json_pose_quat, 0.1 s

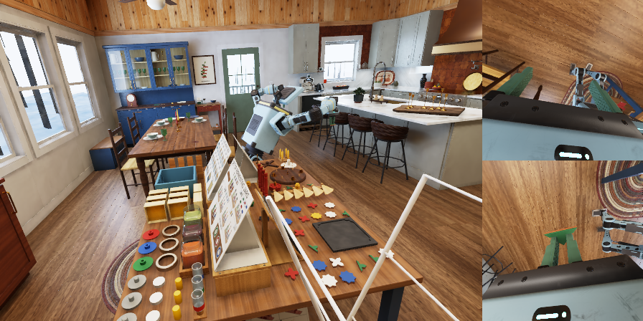R 490 -392 241, 0 0 -100, -100 1 0, 16. L 363 380 322, 0 0 -100, 0 -100 0, 110. Base. Camera -962 -2306 763, 26 90 -35, 95 -30 -6
{"right": {"position": [0.490, -0.392, 0.241], "rotation": [0.001, 0.704, -0.710, 0.001], "gripper": 0.016}, "left": {"position": [0.363, 0.380, 0.322], "rotation": [0.001, 1.000, 0.000, 0.001], "gripper": 0.110}, "base": [0.000, 0.000, 0.000]}

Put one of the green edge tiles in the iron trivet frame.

{"right": {"position": [0.491, -0.393, 0.240], "rotation": [0.001, 0.704, -0.710, 0.000], "gripper": 0.013}, "left": {"position": [0.364, 0.379, 0.322], "rotation": [0.000, 1.000, 0.001, 0.000]}, "base": [0.026, -0.013, -0.048]}
